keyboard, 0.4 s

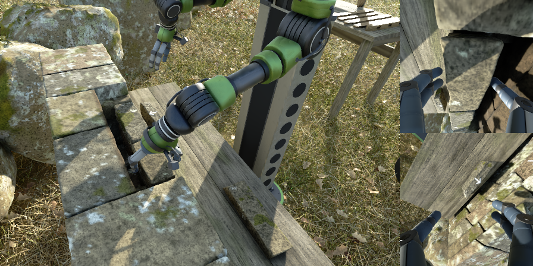R -135 461 956, -26 96 -11, -25 -18 -95, 93, tips 0 -56 145, 12 55 147, -12 54 147. L -97 527 476, -21 95 22, -88 -8 -47, 86, tips 0 53 145, 12 -51 147, -12 -50 147. Base. Camera 1389, 3 65 76, 100 -5 0

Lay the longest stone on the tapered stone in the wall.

L> d1 r17 s1 k1 z9 thumb 0 -1 0 middle 0 -1 0
